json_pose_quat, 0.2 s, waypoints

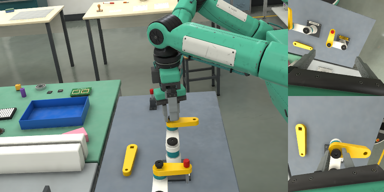R 546 0 173, 0 0 -100, -99 -16 0, 33. L 567 300 399, 0 0 -100, 0 100 0, 110. Base. Camera 630 1148 888, 1 -88 -47, -99 4 -10
{"right": {"position": [0.546, 0.000, 0.173], "rotation": [0.000, -0.761, 0.648, 0.003], "gripper": 0.033}, "left": {"position": [0.567, 0.300, 0.399], "rotation": [0.001, 0.001, -1.000, 0.001], "gripper": 0.110}, "base": [0.000, 0.000, 0.000]}

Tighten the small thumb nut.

{"right": {"rotation": [0.000, -0.762, 0.648, 0.003], "gripper": 0.043}, "left": {"rotation": [0.001, 0.001, -1.000, 0.000]}}
